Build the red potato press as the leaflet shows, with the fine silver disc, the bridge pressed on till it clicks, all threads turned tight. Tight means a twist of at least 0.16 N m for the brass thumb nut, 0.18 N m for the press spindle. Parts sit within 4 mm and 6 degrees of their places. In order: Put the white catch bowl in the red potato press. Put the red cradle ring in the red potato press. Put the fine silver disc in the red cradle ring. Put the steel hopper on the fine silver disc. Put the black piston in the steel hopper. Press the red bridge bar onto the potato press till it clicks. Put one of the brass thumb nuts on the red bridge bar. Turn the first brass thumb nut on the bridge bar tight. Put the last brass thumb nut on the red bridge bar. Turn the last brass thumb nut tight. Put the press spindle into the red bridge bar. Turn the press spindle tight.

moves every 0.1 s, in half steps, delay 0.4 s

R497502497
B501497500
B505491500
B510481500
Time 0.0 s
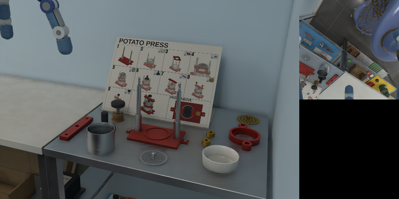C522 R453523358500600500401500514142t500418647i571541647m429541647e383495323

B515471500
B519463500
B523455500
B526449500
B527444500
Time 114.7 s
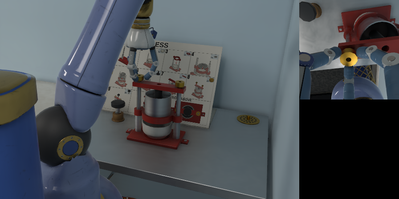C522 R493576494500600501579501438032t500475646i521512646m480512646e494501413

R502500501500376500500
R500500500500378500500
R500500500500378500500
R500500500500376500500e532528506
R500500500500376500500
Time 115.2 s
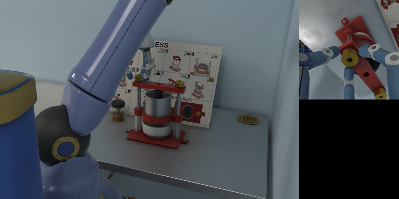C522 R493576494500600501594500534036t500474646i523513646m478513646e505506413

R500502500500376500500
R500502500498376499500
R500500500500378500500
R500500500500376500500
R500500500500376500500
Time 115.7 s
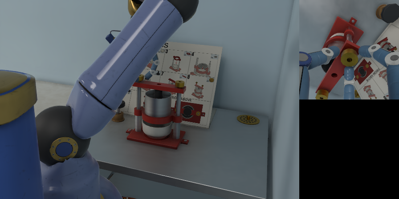C522 R493576494499600501511499599036t500474646i523513646m478513647e514514414

R500500500501376498500e528542517
R500500500501378498500
R500500500501376498500
R498500499498376499500
R498500499498376499500e507520510
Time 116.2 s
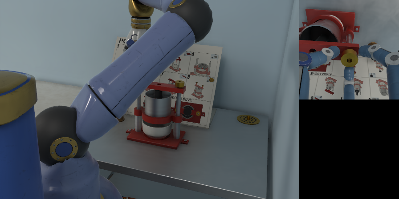C522 R493576494499600501410499544036t500474646i523513646m478513647e522525417

R500500500500376500500e499502502
R500500500501384498500
R500500500501426498500
R500500500500472500500
hold
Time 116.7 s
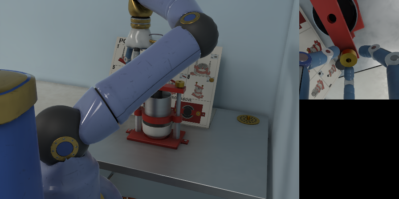C522 R493576494499600500415499448036t500474646i523513646m478513647e525531420

hold
hold
hold
R499502502
hold
hold
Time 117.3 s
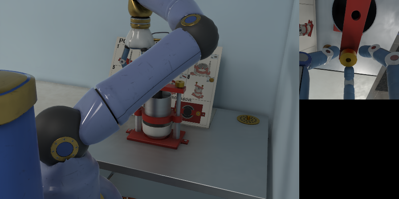C522 R493576494500600500436500423036t500474646i523513646m478513647e525532420

hold
R500500500500516500500t500502500i498499500m502499500
R500500500500532500500t500504500i496498500m504498500
R500498500500532500500t500504500
R500498500500524500500t500504500i496498500m504497500
R500500500500526500500t500504500i496498500m504497500
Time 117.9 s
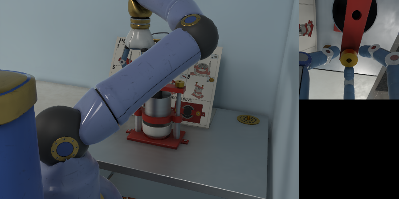C522 R493576494500600500433500426036t500474646i523513646m478513647e525532420

R500500500500538500500t500504500i496498500m504497500
R500500500500570500500t500501500i499500500m502499499
R500500500500602500500t500506497i492496496m509495495
R500500500500620500500t500512494i484492491m516490491
R500500500500624500500t500516492i479489488m519487488
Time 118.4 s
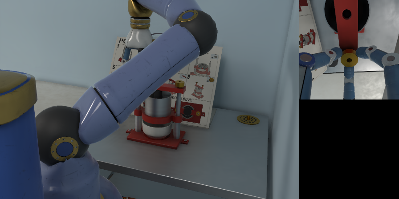C522 R493576494500600500415500448026t500479647i519510647m483510647e524529419

R500498500500624500500i480490489
R500498500500622500500
R500498500500622500500
R498498499502624501500
R498498499502624501500
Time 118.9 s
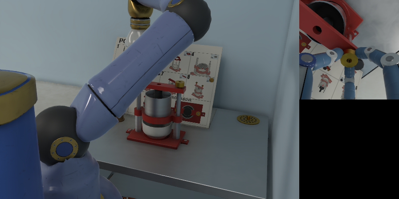C522 R493577494500600500407500536022t500481646i517509646m484510646e517519416

R500498500500624500500
R500498500500622500500
R498498499500622500500
R498498499500624500500i482491490m519489489
R498498499500624500500
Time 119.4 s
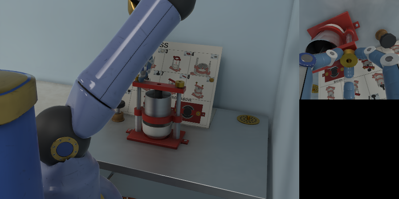C522 R494577494500600500502500600022t500480646i517509646m484509646e508509414

R498498499501624498500
R498498499501622498500
R498498499500622500500
R500498500502624501500e478490499
R500498500501624498500e494496499
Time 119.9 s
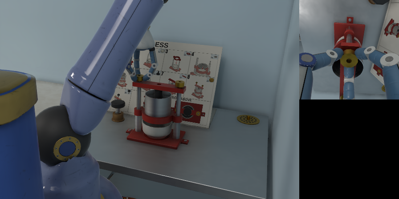C522 R494577494500600500590500543022t500481646i517510646m484509646e498503414

R500498500501624498500
R500498500500624500500
R498498499500618500500
R500498500500594500500
R500498500501570498500
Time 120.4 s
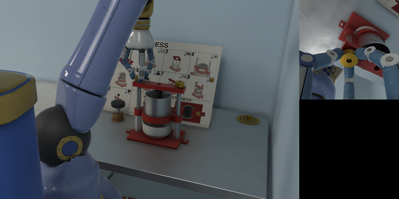C522 R494577494500600500579500438022t500481646i517510646m484510646e493500414

R498500499501556498500e463488505
R501498498500542500500e449486506
R501496498500522500500t500512494i485491492m515489491
R501498498500508500500t500514494i483490491m517488490
Rt500510496i488493494m512491493
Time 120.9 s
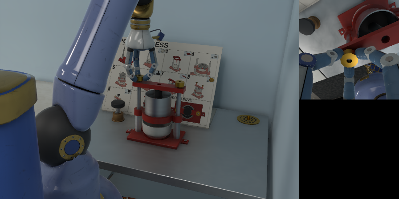C522 R493577494500600500511500401022t500481646i517510646m484509646e487498414

Rm513492493
hold
R500498500500496500500t500506498i493496497m507495497
R500496500500492500500t500501500i499500500m501499500
R501496498500482500500t500499500i501500500m499500500
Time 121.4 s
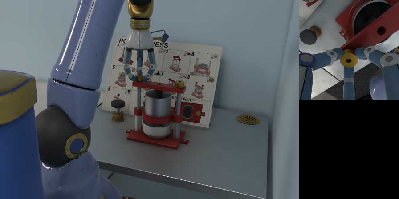C522 R494577494500600500500500400023t500480646i517509646m483509646e483497415

R501500498500466500500t500499500i501500500m499501500e521504496
R500502500500442500500t500498499i502500499m499501499e544512494
R502500501500410500500t500498499i502501499m498502499e563520491
R502498501502386501500t500497499i504502499m497502499
R500498500502378501500i503502500m497502500
R500500500500376500500m497502501
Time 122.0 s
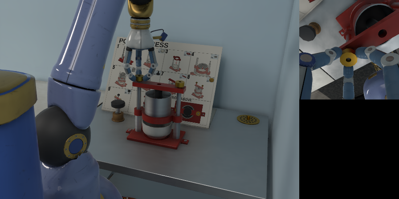C522 R493577494500600500526500403027t500477647i519510646m481510647e488498414

R500500500500376500500t500499501i501501501
R502500501500376500500
R500500500500378500500m499501500
R500500500500378500500
R500500500500376500500
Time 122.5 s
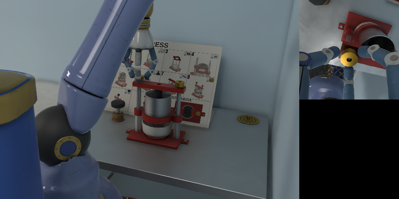C522 R494576494500600501594500466035t500474646i522512646m478512646e500503413

R500500500500376500500e532528508
R500500500498376499500
R500500500499376497500
R500502500500376500500
R500502500500378500500
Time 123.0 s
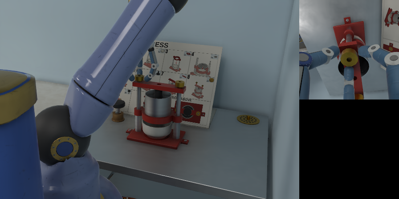C522 R494576494499600501564500577037t500474647i523513646m477513647e510510413

R500500500500376500500
R500500500500376500500
R500500500500376500500
R499500502501378498500
R497500501501378498500e522542519
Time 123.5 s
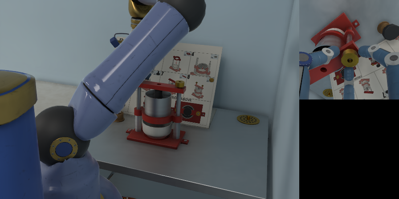C522 R494577494499600501470499595037t500474647i523513646m477513647e518519415

R498500499501376498500
R500502500498376499500e509522510
R500500500499376497500
R498500499501376498500e499500502
R501500498500398500500
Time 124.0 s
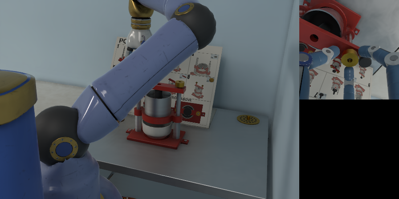C522 R494576494499600501400499503037t500474647i523513646m477513647e525530419

R501498498500446500500
R500500500500484500500
hold
hold
R499500502500518500500t500506500i496498500m504498500
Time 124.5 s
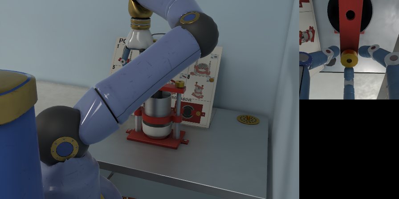C522 R494577494499600500436500423037t500474647i523513646m477513647e525532420

R498500504498534499500
R497500501498532499500t500506500i496498500m504498500
R500500500500522500500t500506500i496498500m504498500
R500498500500526500500t500501500i496498500m504498500
R500498500500538500500i501500500m504498500
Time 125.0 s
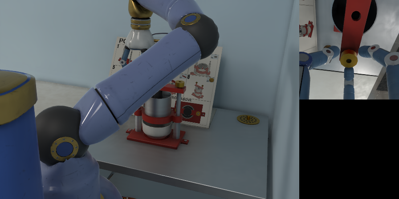C522 R494577494500600500430500428033t500477647i521512646m478512647e524530420

R498500499501572498500t500505498i496497498m504497498
R500500500501604498500t500513495i487494494m510493495
R500500500502620501500t500518492i479490489m516489490
R500500500502622501500t500519491i479489488m518488489
R498498499500622500500e474466489
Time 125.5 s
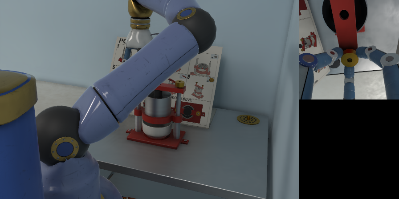C522 R493577494500600500412500453026t500479647i520510647m483511647e522527419

R497498501500624500500
R497498501502624501500
R497498501502624501500
R497498501502622501500
R499498502500622500500
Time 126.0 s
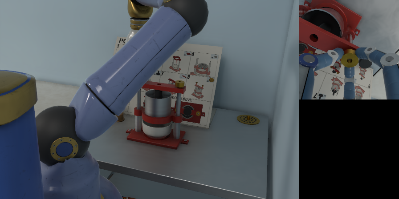C522 R494577494501600500417501555022t500482647i517510646m484510646e516517416

R499498502500624500500
R499498502502624501500
R499498502503622499500
R499498502501622498500
R499498502500624500500
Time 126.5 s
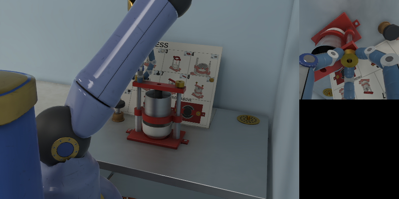C522 R494577494500600499513501599022t500482647i517510646m483510646e506508414

R499498502503624499500
R499498502501624498500i482488489
R500498500501624498500
R502498501500624500500e491494500
R500498500501622498500
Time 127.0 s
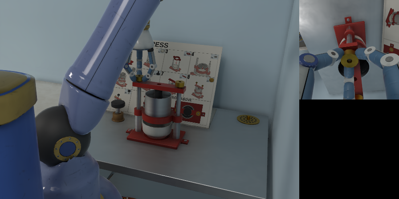C522 R493577494500600500595500532022t500482647i517510646m483510646e497502414

R502498501501622498500i482487489m518487488
R500498500501618498500
R500498500500594500500
R500498500500566500500
R500500500500550500500e475492502
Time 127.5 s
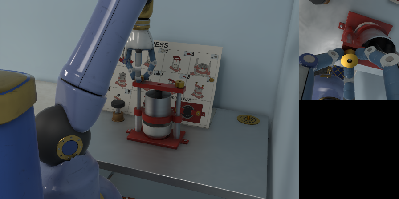C522 R493577494500600500571500430022t500482647i517510646m483510646e492500414

R501500498500542500500t500515493i484489491m515489491e454486506
R501498498500526500500t500512494i487491493m512491493
hold
R502498496500502500500t500513494
R501498498
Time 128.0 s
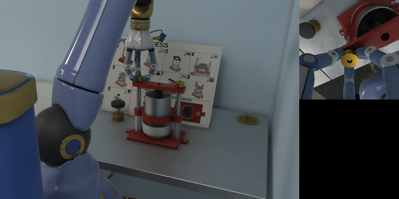C522 R493577494500600500509500400022t500482647i517510646m483510646e485498415

Rt500515493i485490492m514490492
Rt500514494i486491493m513491493
R501498498500494500500t500506498i494496498m506496498
R501496498500488500500t500499500i501500500m499500500
R501498498500476500500t500499500i501500500m499501500
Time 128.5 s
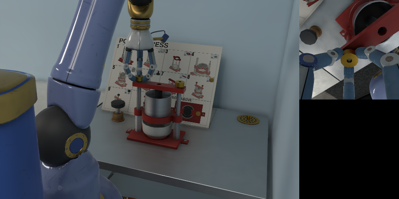C522 R493577494499600500501500400023t500481647i517510646m483509646e483497415

R501500498500460500500t500499499i502501499m499501499e526508496
R500502500500428500500t500498499i502501499m499502499e556518492
R502500501500398500500t500496500i504502500m496502500e565524492
R502498501500382500500t500494500i505503501m496503501
R500498500500378500500t500496500i503502501
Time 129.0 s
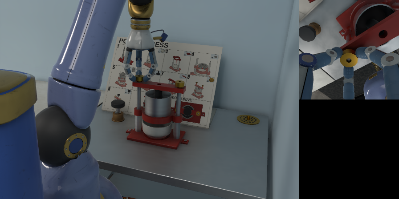C522 R493577494500600500518500402027t500479647i519511646m481510646e486498414

R498500499500376500500
R500500500499376502500
R500500500499376502500t500501500
R500500500500376500500
R500500500500376500500
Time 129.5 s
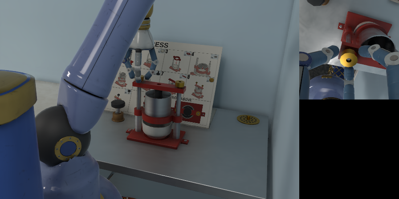C522 R494577494500600500597500474037t500473647i523513647m477513647e499503413

R500500500500378500500
R502500501500378500500e529524504
R500500500500376500500
R500500500500376500500
R500502500500376500500
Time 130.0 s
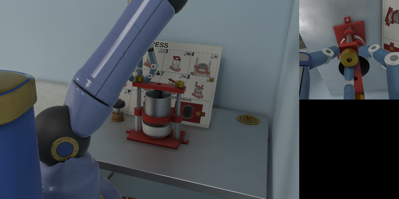C522 R494577494500600501574500568037t500474647i523513647m477513647e509510414

R500500500500376500500
R500500500498376499500
R500500500499378497500
R500500500501378498500
R500500500500376500500e526544516
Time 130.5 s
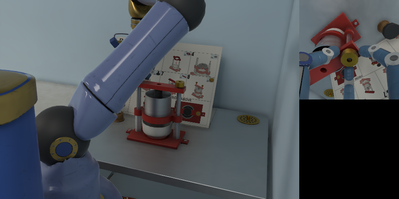C522 R494577494499600501471499596037t500474647i523513647m477513647e518518415

R500500500500376500500
R499502502500376500500
R498500499501376498500e505514509
R500500500501376498500e499500502
R500500500501380498500e499500502
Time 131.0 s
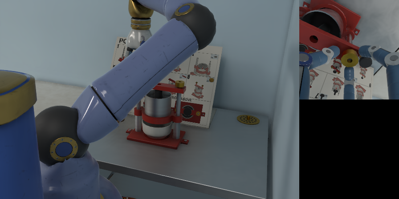C522 R494577494499600501401499516037t500474647i523513647m477513647e524529419

R500500500500416500500
R500500500500464500500
hold
hold
R498498499498518499500t500505500i496498500m504498500
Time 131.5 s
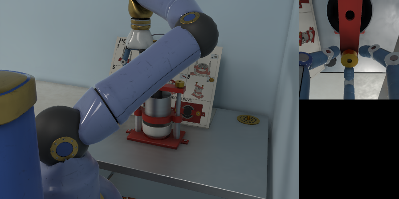C522 R494577494499600501434500425037t500474647i523513647m477513647e525531420

R498498499498534499500t500506500i495497500m505497500
R497498501498532499500t500506500
R500500500501524498500t500506500i495497500m505497500
R500500500501526498500t500501500i495497500m505497500
R500500500500538500500t500502499i498499499m502499499
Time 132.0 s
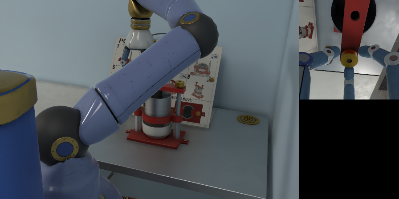C522 R493577494500600500428500431031t500478647i521512647m480512647e524530420

R500500500500570500500t500509496i490495495m510494495
R500500500500602500500t500517492i481491489m518489489
R500500500502618501500t500521489i475487484m523485484e482466487
R500498500502622501500
R498498499500622500500i476488485m522485485
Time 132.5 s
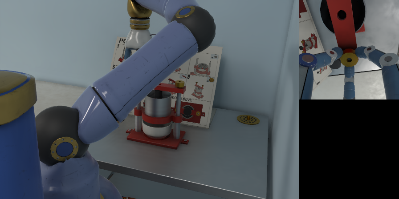C522 R493577494501600500404501470024t500481647i518509647m484511647e522526419

R498498499500622500500
R498498499501622498500i476488486
R498498499501622498500
R498498499502622501500
R500498500502622501500
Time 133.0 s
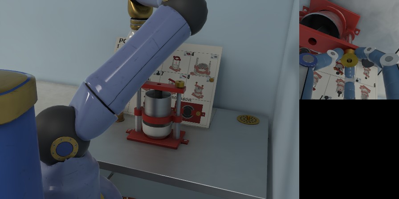C522 R494577494500600500422500563022t500481646i517509646m484510646e516517416

R500498500500622500500
R499498502501622498500
R500498500501624498500
R500498500503622499500
R500498500503622499500
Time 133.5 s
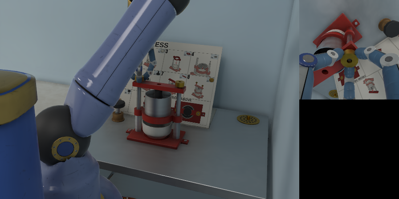C522 R493577494500600499521501598022t500481646i517509646m484510646e506508414

R500498500501618498500
R500498500500598500500
R500498500500578500500t500519490i476489486m521483485
R500498500501566498500
R499498502501564498500i474492485m519481485e494498499
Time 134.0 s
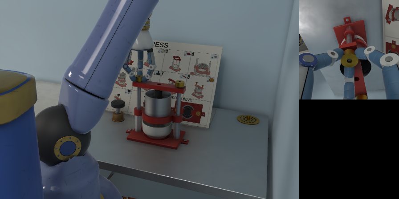C522 R493577494500600500597500526022t500482646i517509646m484511646e497502414

R499498502501564498500i473493485m518480485
R502498501500560500500i472495485m517477485
R501498498500546500500i473498487m516475485e503500499
R501498498500532500500i473501487m515472485
R501498498500494500500m514470484e497498501
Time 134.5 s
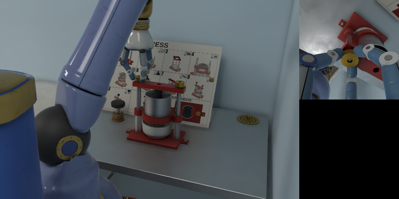C522 R493577494500600500593500464022t500482646i518504645m487515646e494501414

Ri473503487
Rt501519490m514470484
Rt501519490i473503488m515470484
hold
Rt501515493i479500491m514477488
